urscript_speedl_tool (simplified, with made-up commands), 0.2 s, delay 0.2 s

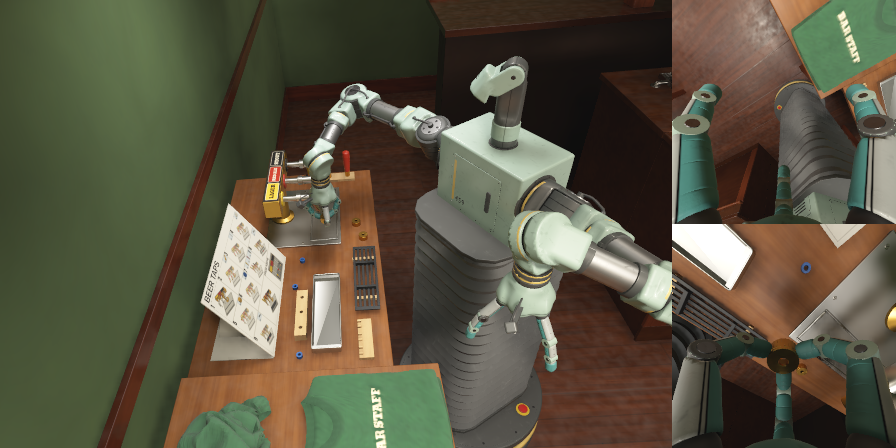R -120 1036 1245, 0 100 0, -19 0 98, 27, tips 0 -23 132, 18 12 132, -18 10 131. L 274 753 547, 0 100 0, -100 0 3, 142, tips 0 82 147, 71 -41 147, -71 -41 147. Base. Camera 1204, -5 65 76, 100 8 0

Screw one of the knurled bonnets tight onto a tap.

right: speedl(in_tool([-0.008, 0.143, -0.148, 0.00, 0.00, -0.70]), a=5)
right: rq_move(232)
right: set_thumb([0.000, 0.000, 0.000])
right: set_index([0.000, 0.000, 0.000])
right: set_middle([0.000, 0.000, 0.000])
left: speedl(in_tool([0.000, 0.000, 0.000, 0.00, 0.00, 0.00]), a=5)
left: rq_move(0)
left: set_thumb([0.000, 0.000, 0.000])
left: set_index([0.000, 0.000, 0.000])
left: set_middle([0.000, 0.000, 0.000])
set_base([0.000, 0.000, 0.00])
